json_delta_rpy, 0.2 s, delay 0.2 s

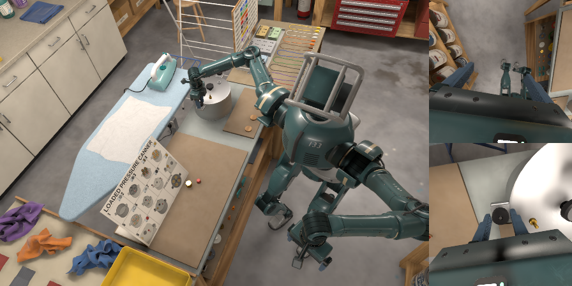R 140 -661 165, 0 0 -100, -85 -52 0, 41. L 440 288 423, 0 0 -100, 0 -100 0, 110. Base. Camera 773 409 1409, -33 -51 -79, -76 65 -11

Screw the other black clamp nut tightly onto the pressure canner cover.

{"right": {"position": {"x": -0.2, "y": -0.1, "z": 0.5}, "grip": 0.22}}
